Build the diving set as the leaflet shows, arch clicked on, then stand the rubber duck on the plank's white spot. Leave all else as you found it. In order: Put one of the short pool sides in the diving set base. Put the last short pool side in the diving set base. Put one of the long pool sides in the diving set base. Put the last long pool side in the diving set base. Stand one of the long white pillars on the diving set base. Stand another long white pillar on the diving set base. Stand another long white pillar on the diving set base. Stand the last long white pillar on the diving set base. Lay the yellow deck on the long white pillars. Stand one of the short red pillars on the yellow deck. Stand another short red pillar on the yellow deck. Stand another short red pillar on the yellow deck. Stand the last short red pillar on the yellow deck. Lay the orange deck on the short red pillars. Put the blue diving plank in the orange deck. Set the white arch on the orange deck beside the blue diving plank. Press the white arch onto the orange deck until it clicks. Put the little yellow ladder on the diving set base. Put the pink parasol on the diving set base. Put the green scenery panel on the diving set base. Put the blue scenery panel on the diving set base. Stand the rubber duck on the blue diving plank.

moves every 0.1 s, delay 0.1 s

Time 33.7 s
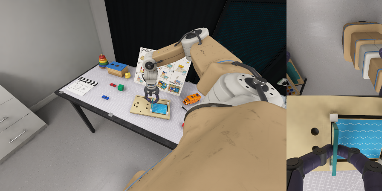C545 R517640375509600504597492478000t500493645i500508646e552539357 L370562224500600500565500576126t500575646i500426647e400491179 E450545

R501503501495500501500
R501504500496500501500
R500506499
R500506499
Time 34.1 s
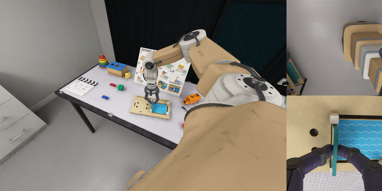C545 R517643375508600497597492478000t500493645i500508646e551541357 L370562224500600500565500576126t500575646i500426647e400491179 E450545

R500503499
R501500499
hold
hold
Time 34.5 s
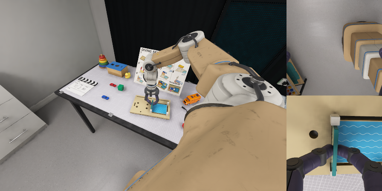C545 R517645375507600497597492478000t500493645i500508646e550542357 L370562224500600500565500576126t500575646i500426647e400491179 E450545

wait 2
R500499499501499500500
R500500499
R501501499
R501502499i500455463
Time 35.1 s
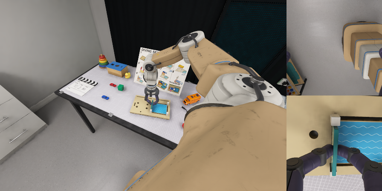C545 R517645375507600498597492479000t500493645i500508646e550542357 L370562224500600500565500576126t500575646i500426647e400491179 E450545

R500503498
R500504498
R500504499
R501504499
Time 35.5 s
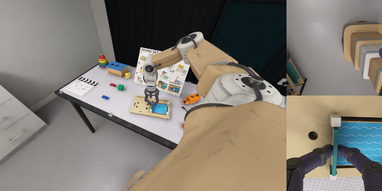C545 R517647375508600498597492479000t500493645i500508646e550543357 L370562224500600500565500576126t500575646i500426647e400491179 E450545

R501503499
hold
hold
hold
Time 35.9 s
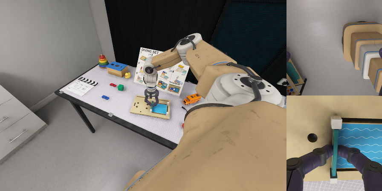C545 R517648375507600498597492479000t500493645i500508646e549544357 L370562224500600500565500576126t500575646i500426647e400491179 E450545

Rt500515492i500474485
Rt500499500i500499500
R500500499t500498500i500502500
Rt500497500i500504500
Rt500497500i500504500
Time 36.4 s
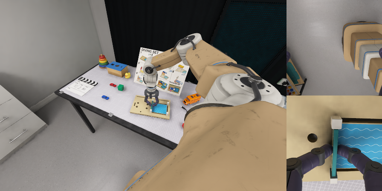C545 R517649375508600498597492479004t500490645i500511647e549544357 L370562224500600500565500576126t500575646i500426647e400491179 E450545

Rt500497500
R501498498
Rt500498500i500501500
R501491499t500498501i500501500
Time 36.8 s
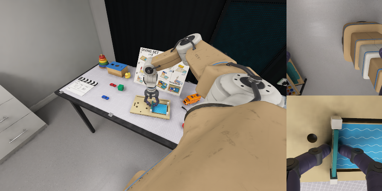C545 R517649375508600498597492479010t500487645i500514647e549544357 L370562224500600500565500576126t500575646i500426647e400491179 E450545

R501479500
R504474501500505500500i500501500
R509480502501512501500t500499500
R512487504501517501500
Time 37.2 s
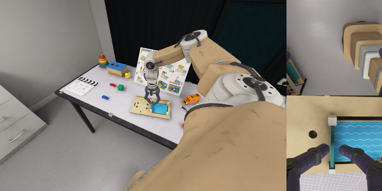C545 R518641376507600498596493474013t500485646i500515647e552541357 L370562224500600500565500576126t500575646i500426647e400491179 E450545

R513491505501518501500
R514492505500518500500
R514491505501518500500
R514491505501518501500
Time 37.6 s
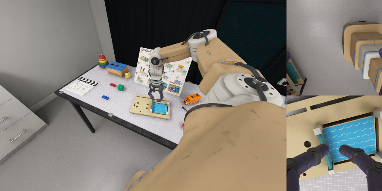C545 R524638378505600497586494450014t500484646i500515647e558540356 L370562224500600500565500576126t500575646i500426647e400491179 E450545

R514491505501519501500
R513491505501518501500
R514491505501518500500
R515491505501518500500
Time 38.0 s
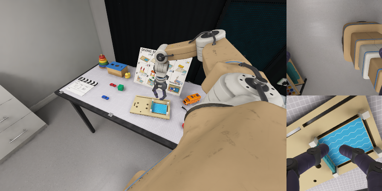C545 R529635381503600498570496428014t500484646i500515647e565540354 L370562224500600500565500576126t500575646i500426647e400491179 E450545

R514491505501518501500
R513491505501518501500
R513491504501518500500
R513491505501519500500
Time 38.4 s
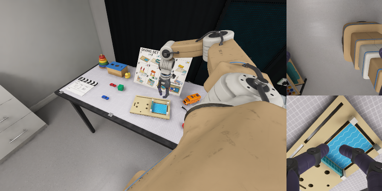C545 R535632384501600498548498412014t500484646i500515647e570539353 L370562224500600500565500576126t500575646i500426647e400491179 E450545

R514491505501519501500
R513492504501517501500
R512492504501516500500
R510493503501513500500
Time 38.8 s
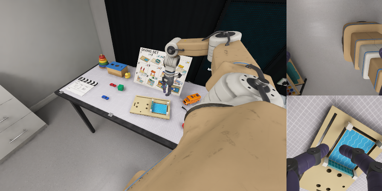C545 R541629386500600499523499403014t500484646i500515647e574539351 L370562224500600500565500576126t500575646i500426647e400491179 E450545

R506495501501509500500
R503496500500505500500
hold
R501498499
